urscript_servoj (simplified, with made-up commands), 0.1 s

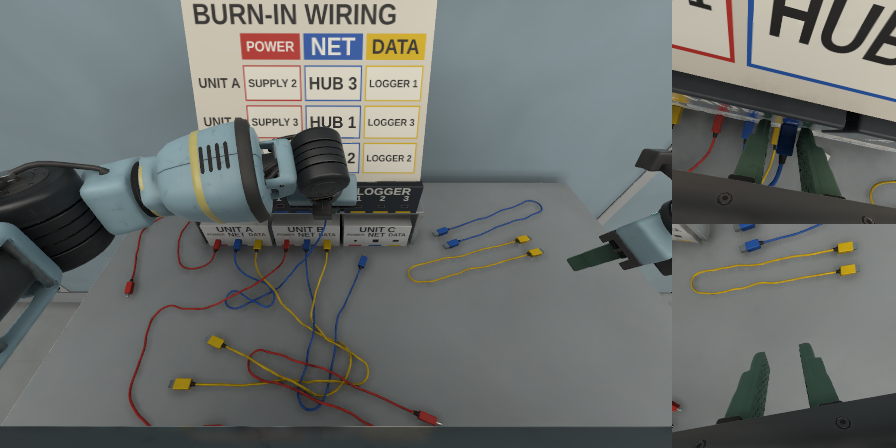R joints 95 86 -69 127 86 -78 21, 409 -382 196, 30 10 -95, 34 -94 0, 30. L joints 102 16 -87 94 53 -86 79, 568 24 147, 49 1 -87, 1 -100 -1, 27. Torso joints 454. Base. Head 0 48. Camera 163 1 547, 67 0 -74, 0 -100 0
right: servoj([1.6565, 1.5073, -1.2065, 2.2214, 1.4941, -1.3546, 0.3700])
right: rq_move(185)
left: servoj([1.7863, 0.2797, -1.5134, 1.6410, 0.9265, -1.4992, 1.3707])
left: rq_move(194)
set_torso([0.454])
set_base([0.000, 0.000, 0.0000])
set_head([0.0006, 0.8372])

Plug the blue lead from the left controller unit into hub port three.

right: servoj([1.6535, 1.4754, -1.2025, 2.2496, 1.4518, -1.3585, 0.4552])
right: rq_move(178)
left: servoj([1.7935, 0.2854, -1.5052, 1.6656, 0.9247, -1.5104, 1.3836])
left: rq_move(190)
